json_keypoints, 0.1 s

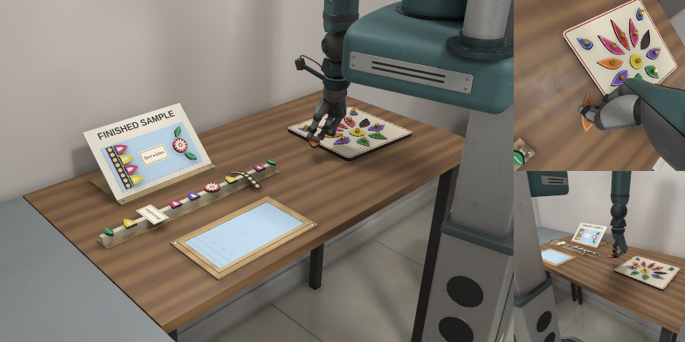R 361 -175 54, 4 60 -80, -5 -80 -60, 0, tips 45 47 118, 20 45 120, 5 40 64. Base. Camera -256 961 671, 51 -72 -48, -82 -58 0
{"arm": {"points": [357.2, -247.5, 150.0, 361.9, -167.4, 60.1, 361.0, -183.4, 48.1], "thumb": [44.9, 47.2, 118.3], "index": [20.5, 45.3, 119.6], "middle": [5.1, 39.8, 64.1]}, "base": [0.0, 0.0, 0.000]}

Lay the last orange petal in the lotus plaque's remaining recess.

{"arm": {"points": [341.7, -318.0, 149.9, 360.2, -240.0, 60.1, 356.5, -255.5, 48.0], "thumb": [42.8, 47.5, 118.6], "index": [20.4, 45.2, 119.5], "middle": [5.1, 39.9, 64.0]}}
